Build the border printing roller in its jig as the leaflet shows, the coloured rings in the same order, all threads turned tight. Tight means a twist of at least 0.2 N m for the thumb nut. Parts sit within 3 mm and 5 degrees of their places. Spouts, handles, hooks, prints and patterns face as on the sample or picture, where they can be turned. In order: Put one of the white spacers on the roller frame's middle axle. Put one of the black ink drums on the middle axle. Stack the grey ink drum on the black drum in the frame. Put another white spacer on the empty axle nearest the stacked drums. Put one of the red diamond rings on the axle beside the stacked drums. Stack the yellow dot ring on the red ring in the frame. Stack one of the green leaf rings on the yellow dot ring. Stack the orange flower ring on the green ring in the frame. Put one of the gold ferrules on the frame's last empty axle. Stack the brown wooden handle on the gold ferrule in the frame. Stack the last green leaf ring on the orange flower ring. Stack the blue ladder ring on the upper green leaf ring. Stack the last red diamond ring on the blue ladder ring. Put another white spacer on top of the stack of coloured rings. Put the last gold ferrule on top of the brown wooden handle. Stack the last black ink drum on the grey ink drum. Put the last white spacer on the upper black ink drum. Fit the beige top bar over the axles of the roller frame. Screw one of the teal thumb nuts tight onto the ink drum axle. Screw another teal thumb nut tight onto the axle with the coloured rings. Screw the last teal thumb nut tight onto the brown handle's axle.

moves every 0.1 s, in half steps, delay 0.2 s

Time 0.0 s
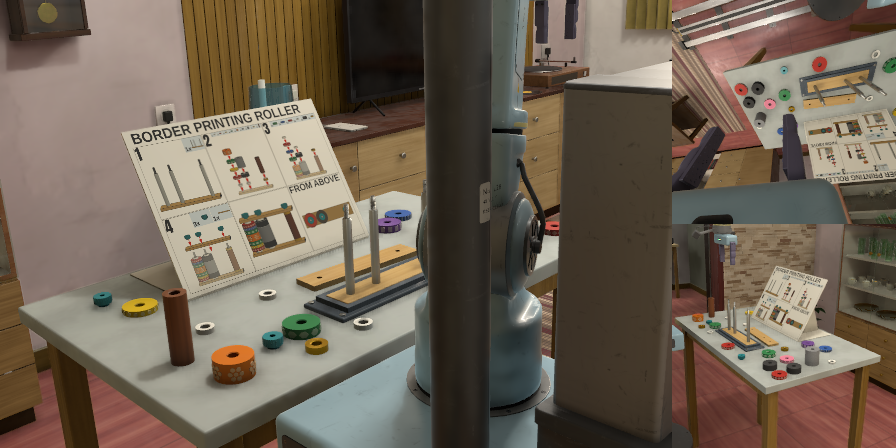C517 R582522555500600499426499433072e550469480

hold
B500495500
B500483500
B500468500
B500456500
B500451500
B500453499
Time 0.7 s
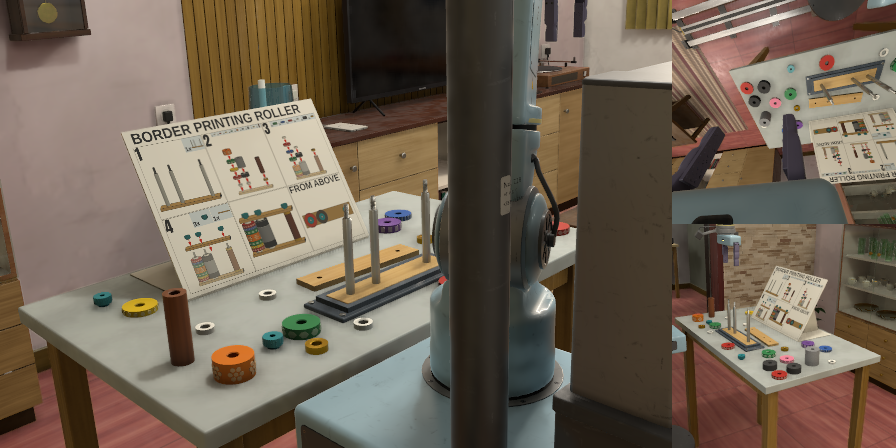C517 R591522563500600500426500433072e559469488

B500460499
B500472500
B500488500
hold
hold
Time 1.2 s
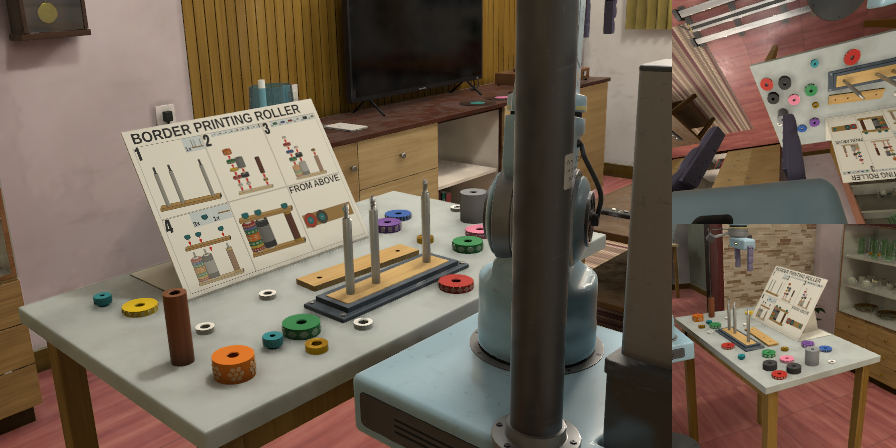C517 R605523576500600499426499433072e573469501

hold
hold
hold
R489500515500500500466
R477504534
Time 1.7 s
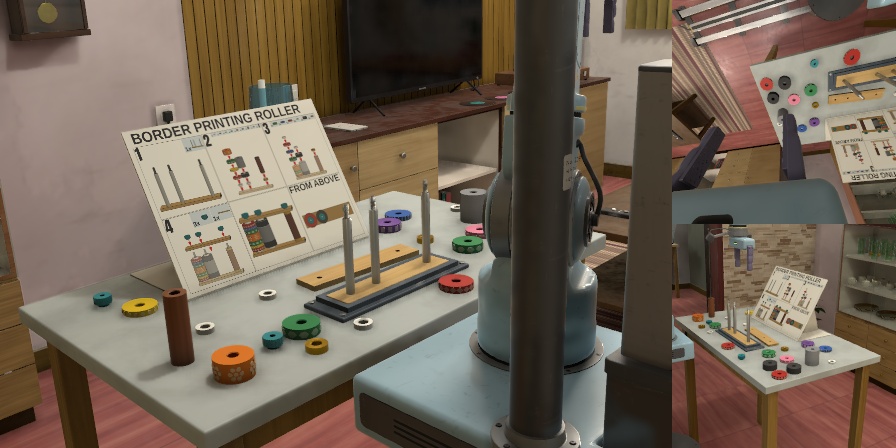C517 R604522575500600499426499433072e572469500

R466522557
R459540572
R456552580
R456558582500498500500
R459562576496492496500
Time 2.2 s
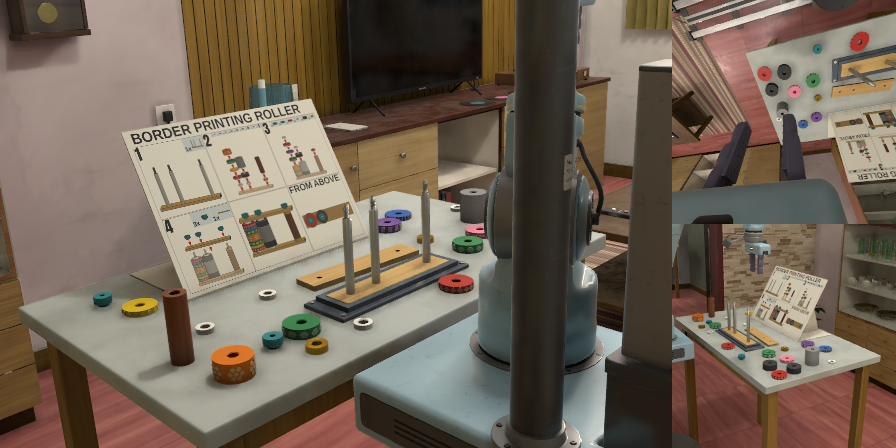C517 R595530591500600499426499433038e573473513

R459568574493482493500
R459572570491474489500
R464574567491470487500
R464576565489466485500
R464578561490464483500
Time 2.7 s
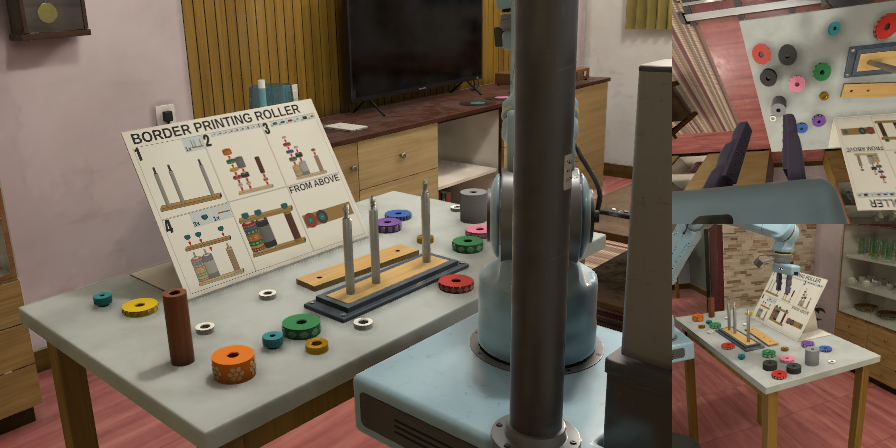C517 R584549611508599493439499420038e571486534

R464582561490462479500
R466580559492462479500
R466584559492460479500
R466584557494460477500
R464584557496460476500
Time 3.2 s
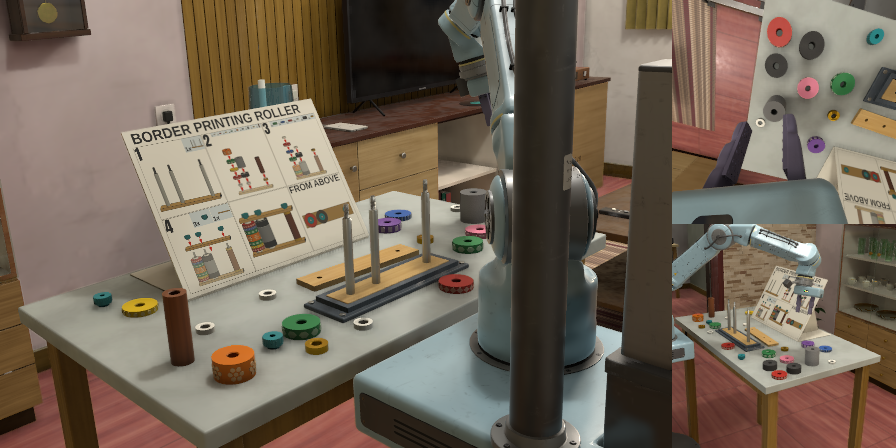C517 R574571628529595490471499404038e562503553

R466582557498462478500
R468584559500462478500
R470584559500466480500
R471576555502470482500
R477568552503476486500
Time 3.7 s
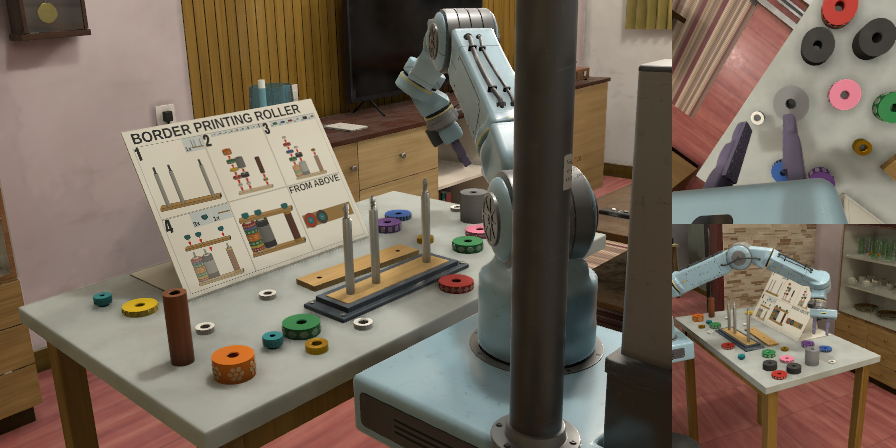C517 R565594644550587502507499400038e550524565

R486548539503484490500
R493532527503488494500
R496516518502494496500
R501510512500496498500
R501506506500498500500
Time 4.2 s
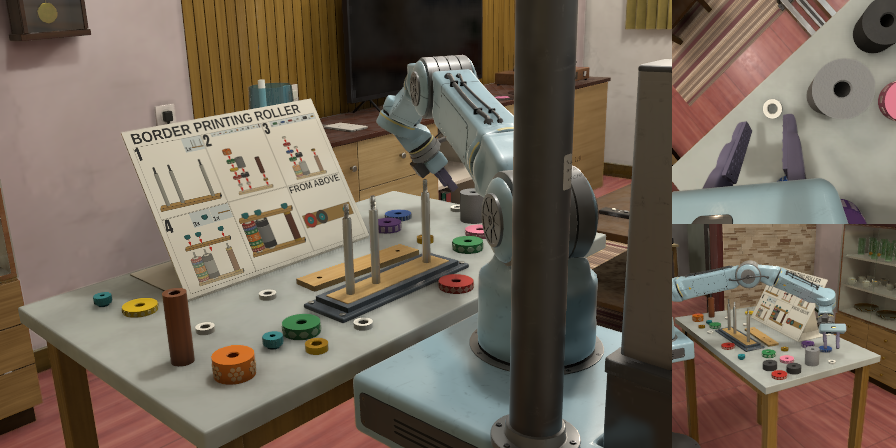C517 R561607653556582511521499402038e545540570

hold
hold
hold
hold
R508514501
R518530502
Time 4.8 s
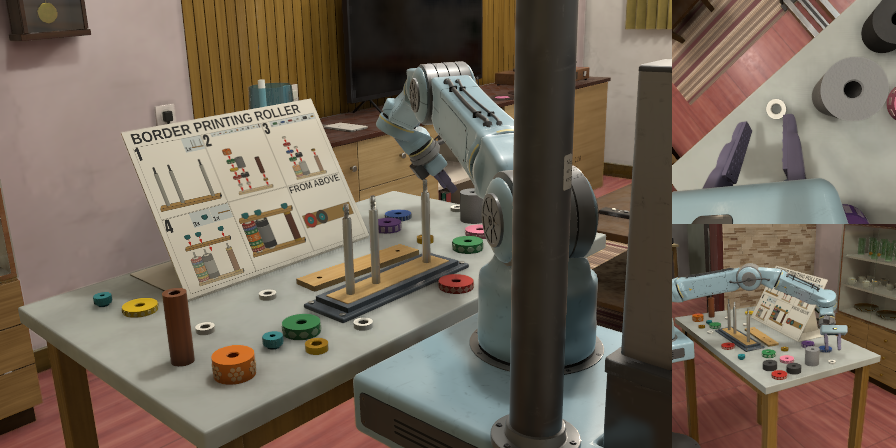C517 R562607654556582512522499403038e545541571

R520540502
R518540502
R512534503
R508526501
R504512500
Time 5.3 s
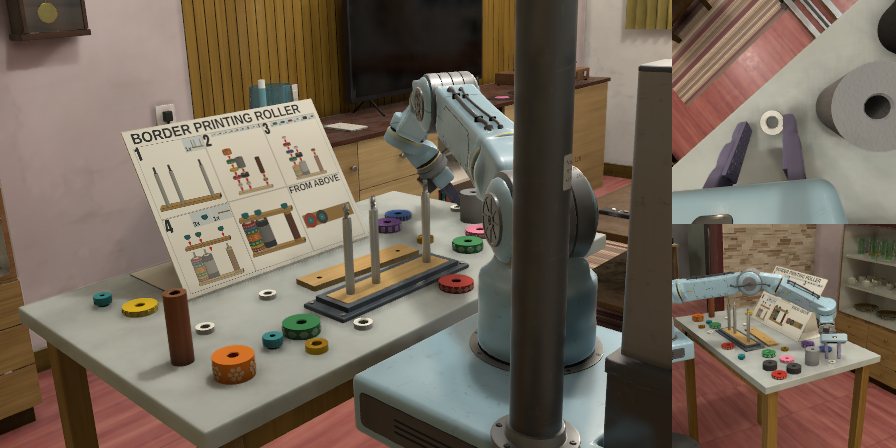C517 R566617654556582512522499402038e547546572

R502502500
hold
hold
R500500500500500500486
hold
hold
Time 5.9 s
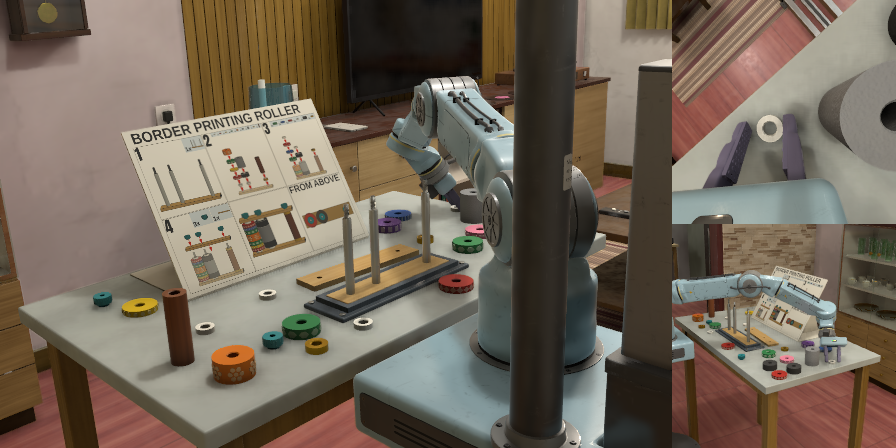C517 R566618654556582512522499402038e547547572

hold
hold
R500500500500500500495
hold
hold
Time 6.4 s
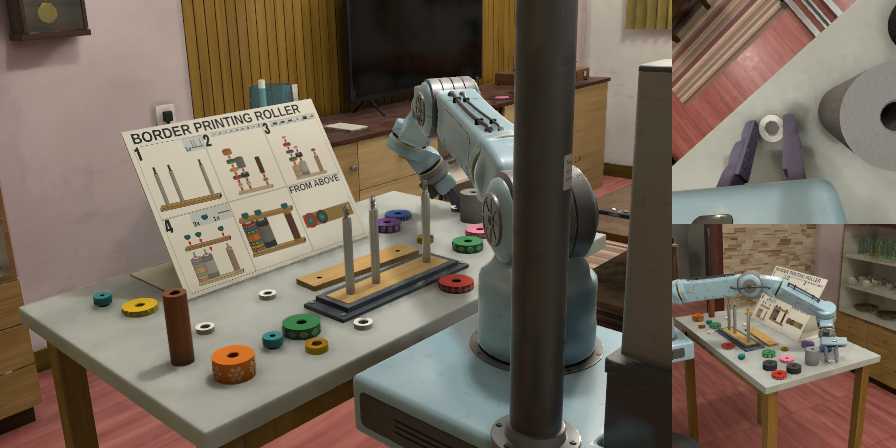C517 R566618654556582512522499402028e547547572

R488484495
R477468486
R461456464e488428481
R449456443
R440456428
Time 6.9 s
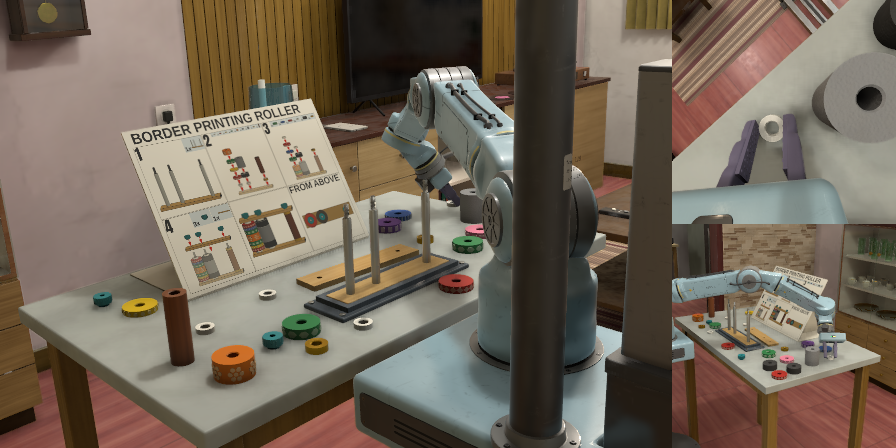C517 R562613651556582512522499402028e546539570

R439462418
R446464415
R450462413
R454462409500506500500
R458462408500514500500
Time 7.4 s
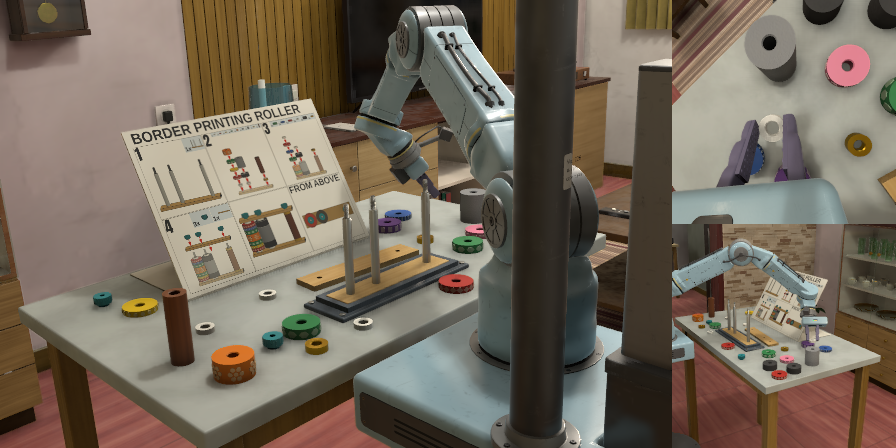C517 R546601628556582513523500403028e538513557

R459462406498522500500
R461460406498530502500
R463458404498534500500e492454455
R467458402500536500500
R467460404500540500500
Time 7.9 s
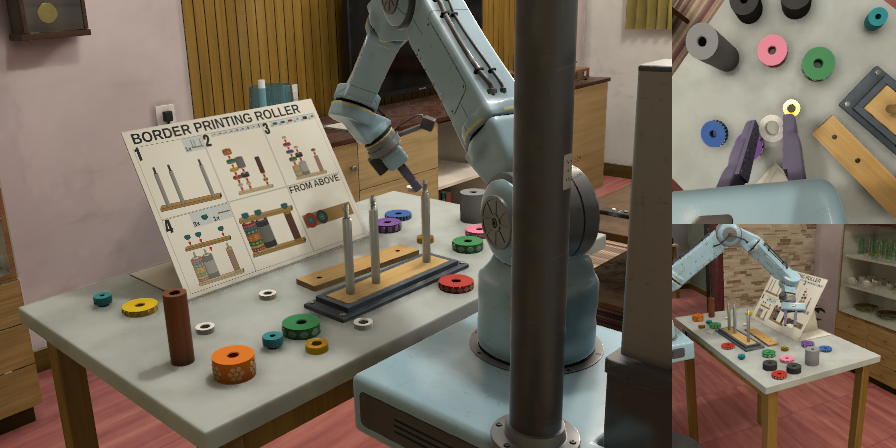C517 R536590602557582500501500400028e533498544

R467458402498542500500
R465456400498542500500
R465456400498540500500
R463460402498538502500
R463464406498538502500
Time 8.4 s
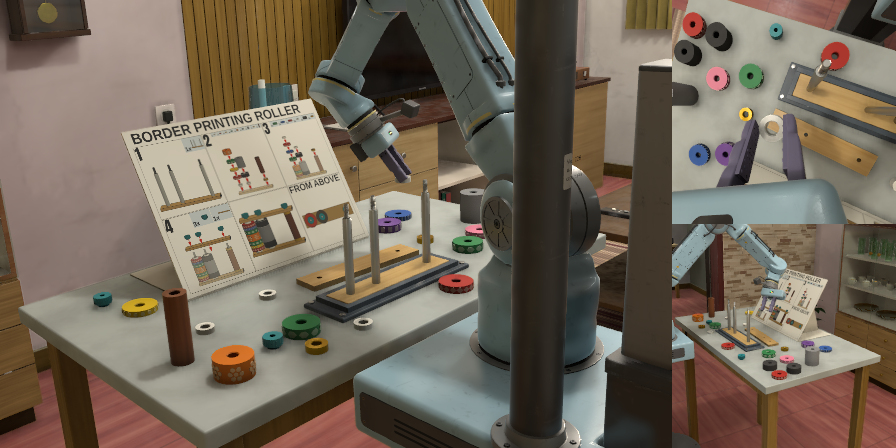C517 R527578575554582480465500406028e532486530

R462468414498532500500
R463474424500526500500
R469484445500518500500
R475492466498510500500
R484498482498506500500
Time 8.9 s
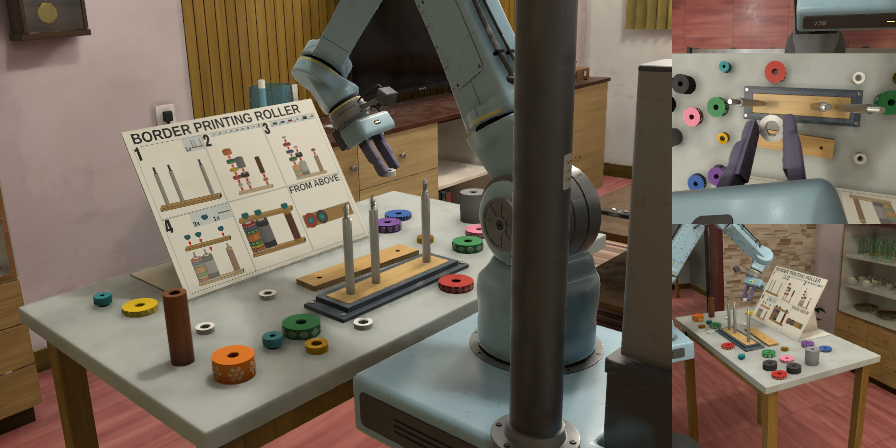C517 R517570553547582467442500419028e532479518

R489500489
hold
hold
hold
hold
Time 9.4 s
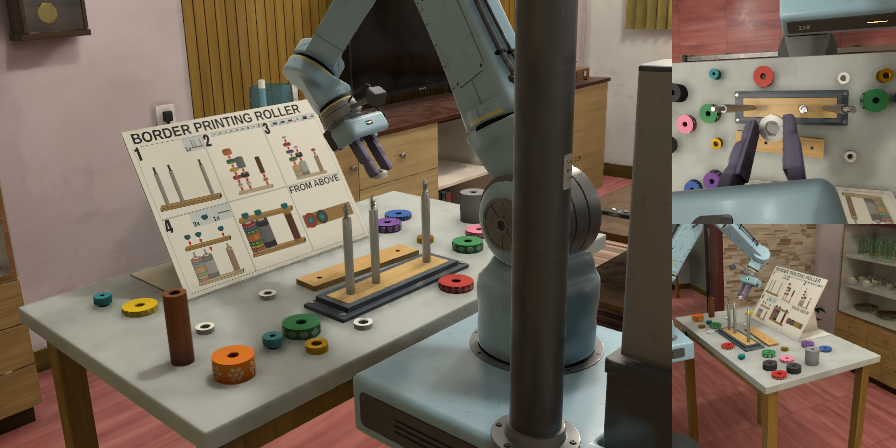C517 R515570550546581465440500420028e532479517

hold
R494502483
R489504467
R486512456
R486520458
R490528473
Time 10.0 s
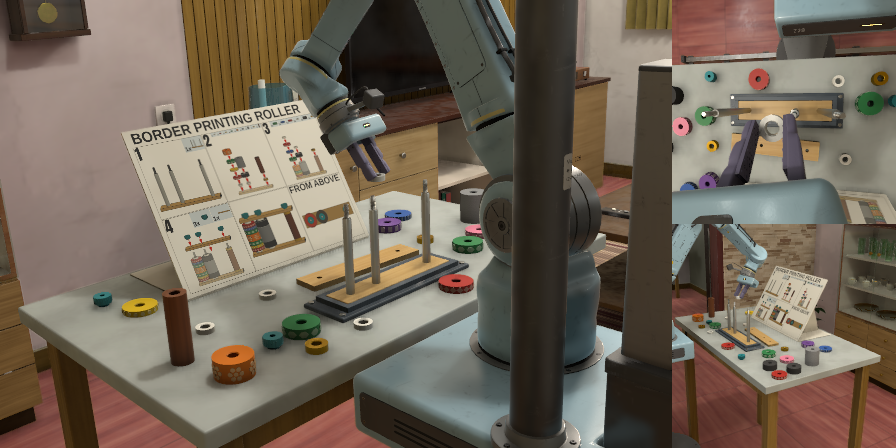C517 R513572544546581465440500420028e531478515

R497534490
R500536500
R500534500
R500538500
R500544502
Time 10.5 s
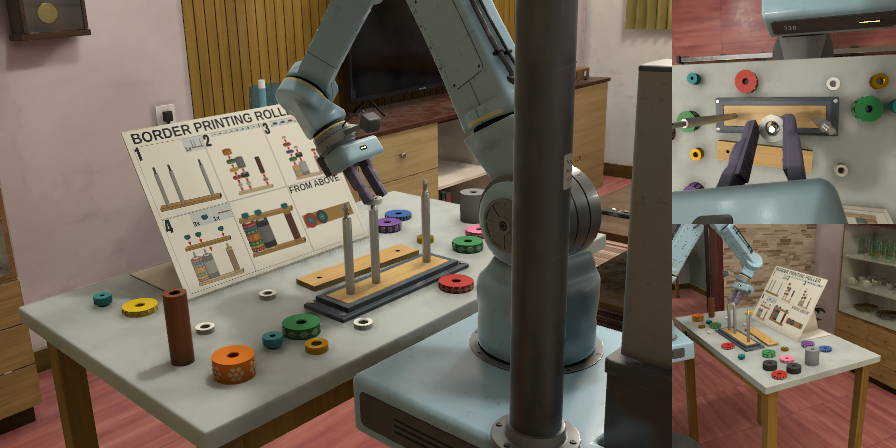C517 R512580541546581465440499420028e528480518

R500558502
R500570500
R500578500
R500580500
R500572500
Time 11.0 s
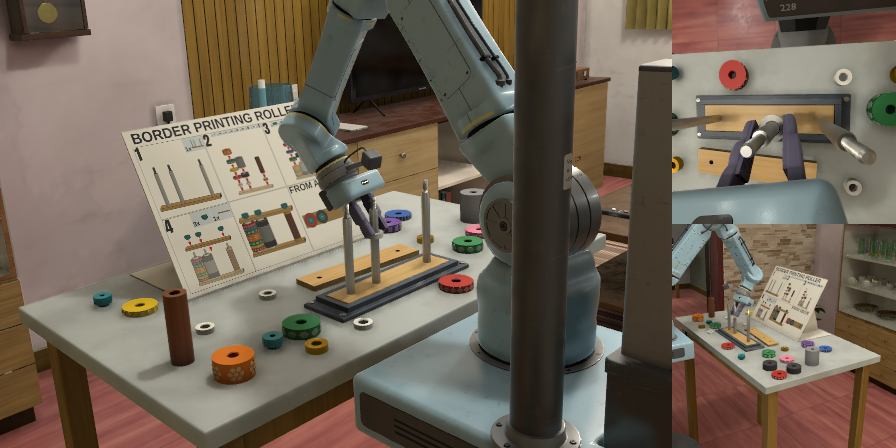C517 R512597541546581464440499420028e521488526

R500564500
R500544500
R500528500
R500512500
hold
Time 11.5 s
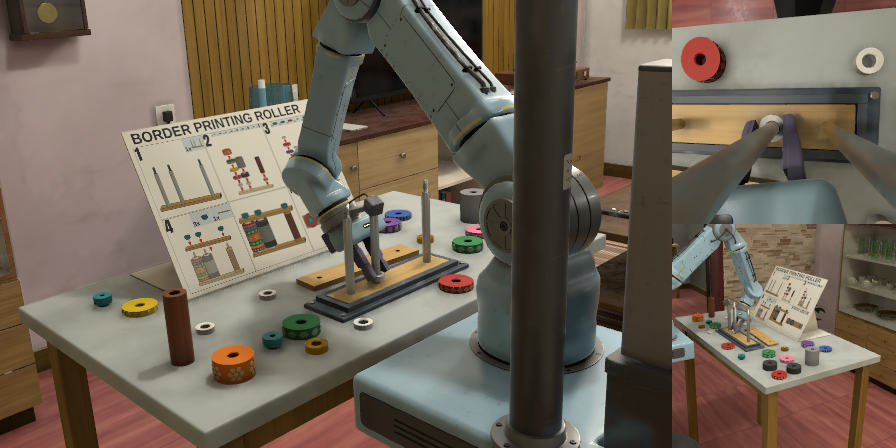C517 R512612541546581464440499420028e515497534

R500500500
hold
hold
R500500500500500500513
hold
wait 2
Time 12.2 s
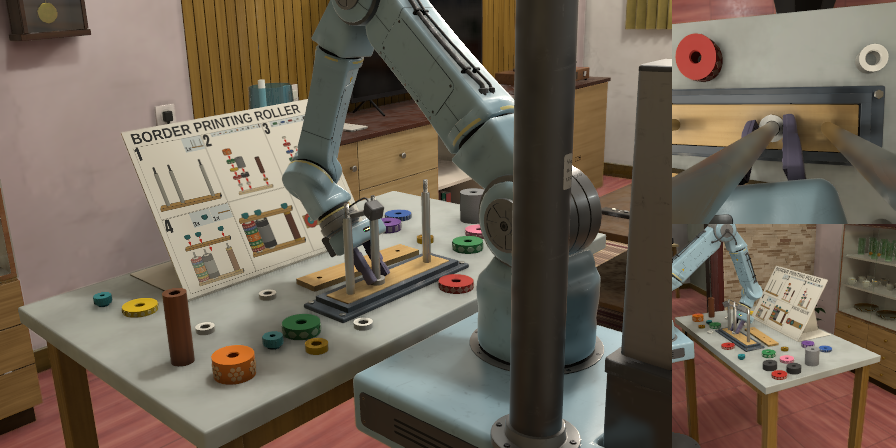C517 R512613541546581465440499420034e515498534

hold
hold
R496498496500500500524
R493494491
R488476497
R487452507
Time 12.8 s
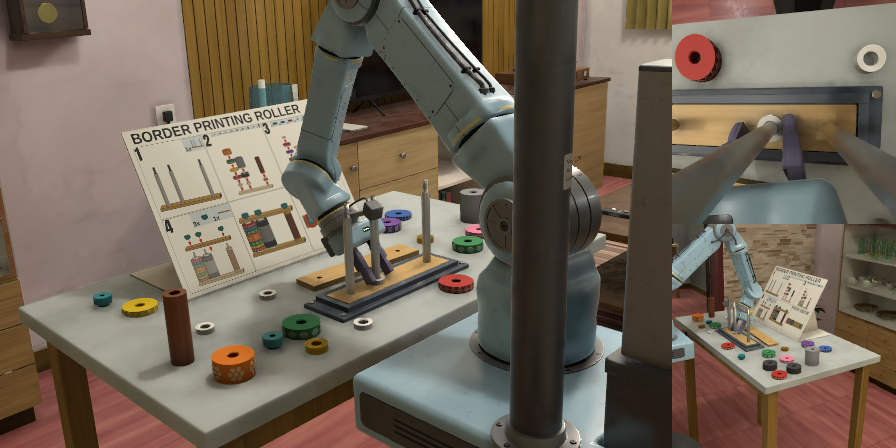C517 R511612540546581465440499420051e515497533

R485428515
R482410518
R481400526
R487400533
R500410542
